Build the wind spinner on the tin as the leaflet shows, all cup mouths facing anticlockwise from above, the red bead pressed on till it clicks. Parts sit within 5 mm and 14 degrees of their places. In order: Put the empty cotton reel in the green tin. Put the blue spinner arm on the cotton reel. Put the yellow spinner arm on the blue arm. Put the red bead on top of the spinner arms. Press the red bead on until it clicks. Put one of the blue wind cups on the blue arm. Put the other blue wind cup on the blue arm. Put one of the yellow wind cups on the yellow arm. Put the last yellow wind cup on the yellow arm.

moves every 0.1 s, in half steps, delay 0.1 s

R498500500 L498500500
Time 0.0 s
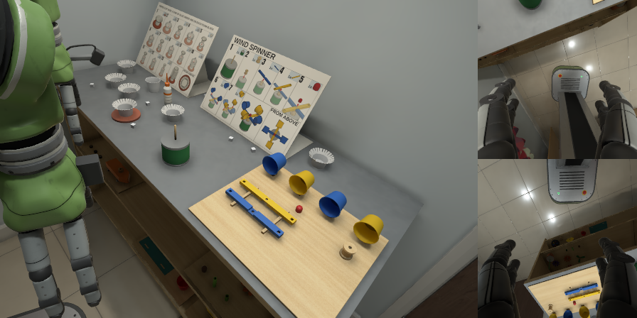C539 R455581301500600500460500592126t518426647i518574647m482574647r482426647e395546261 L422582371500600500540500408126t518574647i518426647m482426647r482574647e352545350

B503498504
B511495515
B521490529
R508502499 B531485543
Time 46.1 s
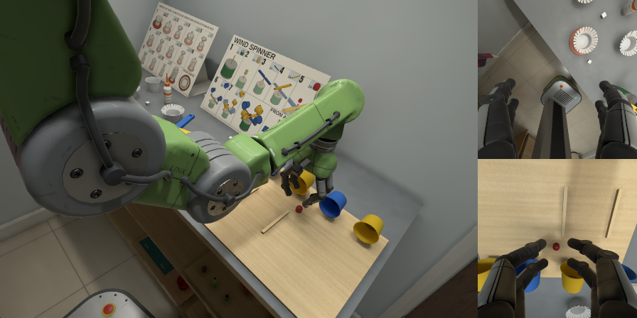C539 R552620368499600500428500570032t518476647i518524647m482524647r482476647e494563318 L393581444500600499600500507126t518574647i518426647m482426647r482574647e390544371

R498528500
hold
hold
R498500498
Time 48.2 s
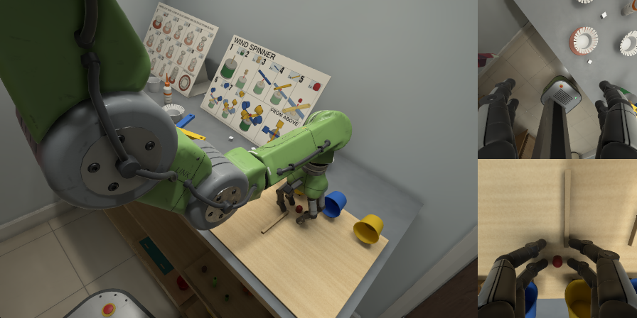C539 R552634368500600500430500572033t518476647i518525647m482524647r482476647e494566318 L393581444500600499600500507126t518574647i518426647m482426647r482574647e390544371

Rt500502499i500496499m500497499r500503499
Rt500502498i500489497m500494497r500506497
Rt500505496i500482494m500489494r500511494
Ri500482494
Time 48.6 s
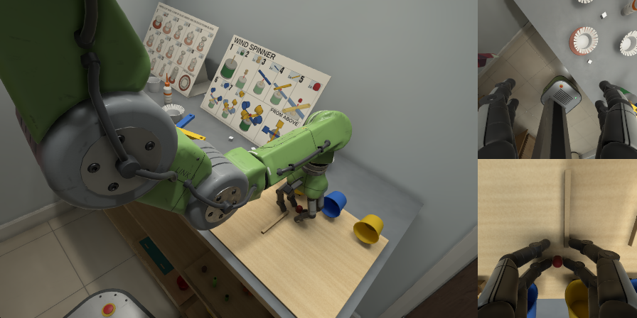C539 R552634368500600500430500572027t518482646i518524646m482516645r482483645e494566318 L393581444500600499600500507126t518574647i518426647m482426647r482574647e390544371

Rt500501499i500490497m500496498r500504498
Rt500497501i500499500m500498499r500502499
Rt500497501i500498500m500497499r500503499
Rt500503500i500494499m500492498r500508498
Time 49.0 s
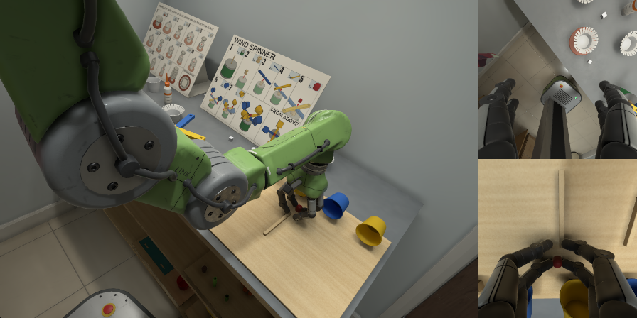C539 R552634368500600500430500572013t518485643i518514643m482514644r482485644e494566318 L393582444500600499600500507126t518574647i518426647m482426647r482574647e390544371

Rt500505499i500492498m500491497r500509497
Rt500506499i500490498m500489497r500511497
Rt500504499i500490497m500488496r500511496
Rt500503499i500489496m500487495r500513495
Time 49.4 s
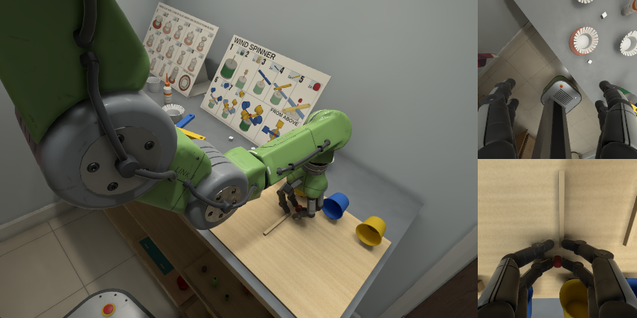C539 R552633368500600500430500572008t518489643i518513644m482514644r482486644e494566318 L393582444500600499600500507126t518574647i518426647m482426647r482574647e390544371

Rt500502499i500489496m500486494r500514495
hold
hold
hold
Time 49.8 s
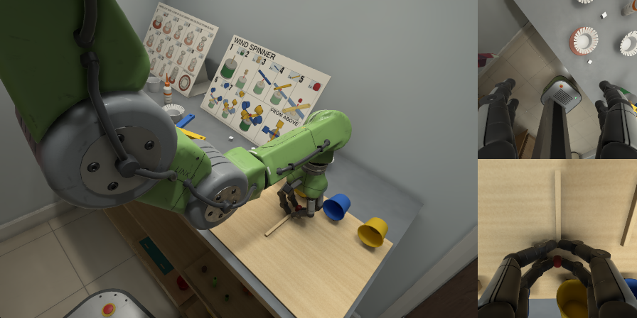C539 R552634368500600500430500572000t518492642i518509643m482513645r482486645e494566318 L393582444500600499600500507126t518574647i518426647m482426647r482574647e390544371

hold
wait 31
R501494496
R501486496
R502478498r500513494
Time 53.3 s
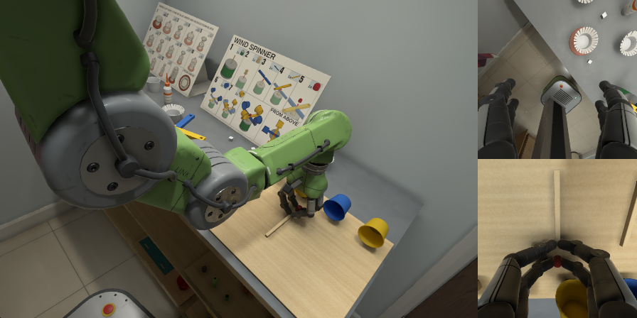C539 R552633368500600500430500572000t518492642i518508642m482513645r482486645e494566318 L393582444500600499600500507126t518574647i518426647m482426647r482574647e390544371

R500476498500500500500t500498501i500501500m500490496r500509496
R498482498t500492503i500510503m500501500r500499500
R498490500t500491504i500511504r500498501
Rt500498501i500502501m500494498r500506498
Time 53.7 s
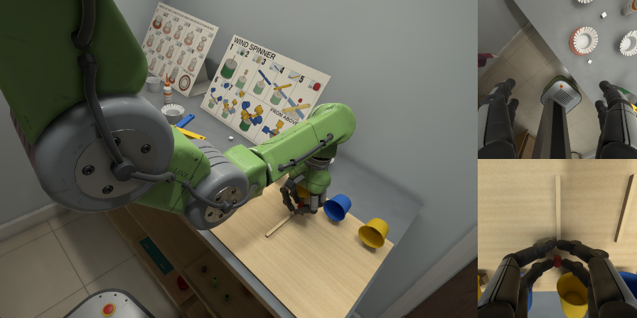C539 R553629367500600500430500572003t518489643i518508642m482514645r482485645e493566317 L393581444500600499600500507126t518574647i518426647m482426647r482574647e390544371

Rt500507497i500490496m500486494r500514494
Rt500509496i500487495m500486494r500515494
Rt500509497i500489496m500484494r500517494
Rt500505499i500494498r500516494
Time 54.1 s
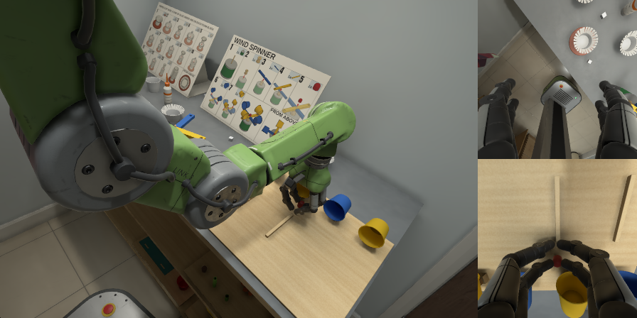C539 R553629368500600500430500572000t518491642i518505641m482513644r482486645e494566318 L393581444500600499600500507126t518574647i518426647m482426647r482574647e390544371

Rt500498502i500504502m500493498r500507498
Rt500494503i500509504m500499500r500501500
hold
R500488498t500500499i500500499m500492497r500508497
